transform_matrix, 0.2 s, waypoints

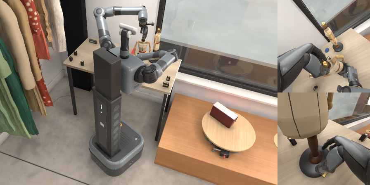R 453 156 30, 19 52 -83, 91 -42 -6, 42, tips 19 6 124, 27 84 125, 6 44 74, -13 41 66. L 465 183 353, -18 -11 -98, -84 -50 21, 25, tips 16 -24 124, 25 -65 125, 6 -67 126, -14 -43 56. Base. Camera -967 -1007 1428, 57 47 -68, 69 -72 8
right matrix: 0.381 0.906 0.185 0.453 0.745 -0.420 0.519 0.156 0.548 -0.060 -0.834 0.030; gripper: 0.042; thumb: 0.019 0.006 0.124; index: 0.027 0.084 0.125; middle: 0.006 0.044 0.074; ring: -0.013 0.041 0.066
left matrix: 0.511 -0.840 -0.180 0.465 -0.859 -0.500 -0.106 0.183 -0.001 0.209 -0.978 0.353; gripper: 0.025; thumb: 0.016 -0.024 0.124; index: 0.025 -0.065 0.125; middle: 0.006 -0.067 0.126; ring: -0.014 -0.043 0.056
base: 0.000 0.000 0.000

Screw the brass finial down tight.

right matrix: 0.387 0.905 0.175 0.453 0.749 -0.419 0.513 0.155 0.538 -0.067 -0.840 0.023; gripper: 0.041; thumb: 0.017 0.007 0.124; index: 0.027 0.085 0.125; middle: 0.006 0.044 0.073; ring: -0.013 0.041 0.064
left matrix: 0.827 -0.550 -0.119 0.467 -0.563 -0.808 -0.173 0.185 -0.001 0.209 -0.978 0.352; gripper: 0.036; thumb: 0.016 -0.020 0.124; index: 0.026 -0.073 0.125; middle: 0.006 -0.073 0.125; ring: -0.014 -0.042 0.061
base: 0.000 0.000 -0.001
